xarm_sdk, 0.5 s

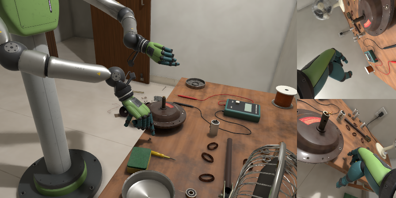R 681 -44 762, -3 -6 -100, 99 14 -4, 72, tips 15 -12 123, 16 104 124, 6 44 80, -11 40 73, -21 37 69. L 666 252 938, 69 65 -30, -68 73 0, 17, tips 15 -24 124, 15 -70 125, 7 -43 74, -10 -40 66, -22 -39 59. Camera 1103 -649 1318, -47 73 -50, 84 54 1
right.set_servo_cartesian([680.9, -44.1, 761.9, -177.9, 3.4, 98.0])
right.set_gripper_position(634)
right.move_thumb(15.0, -12.3, 123.0)
right.move_index(15.5, 104.2, 124.3)
right.move_middle(5.9, 44.4, 79.9)
right.move_ring(-10.5, 39.9, 73.3)
right.move_little(-21.3, 37.3, 69.3)
left.set_servo_cartesian([665.8, 251.8, 937.7, -180.0, 72.3, -136.8])
left.set_gripper_position(155)
left.move_thumb(14.7, -24.1, 124.4)
left.move_index(15.0, -70.1, 125.2)
left.move_middle(6.7, -43.1, 73.8)
left.move_ring(-10.2, -39.9, 65.8)
left.move_little(-21.6, -39.4, 59.5)

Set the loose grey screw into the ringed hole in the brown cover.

right.set_servo_cartesian([693.5, -44.8, 753.8, -180.3, 0.2, 92.4])
right.set_gripper_position(484)
right.move_thumb(15.1, -0.3, 124.1)
right.move_index(15.5, 91.7, 125.1)
right.move_middle(5.8, 43.2, 74.2)
right.move_ring(-10.1, 40.4, 66.0)
right.move_little(-21.5, 39.4, 59.7)
left.set_servo_cartesian([665.7, 251.9, 937.7, -180.0, 72.3, -136.8])
left.set_gripper_position(151)
left.move_thumb(14.9, -24.5, 124.4)
left.move_index(15.5, -69.8, 125.0)
left.move_middle(6.7, -43.2, 74.0)
left.move_ring(-10.3, -39.8, 65.7)
left.move_little(-21.4, -39.5, 59.6)
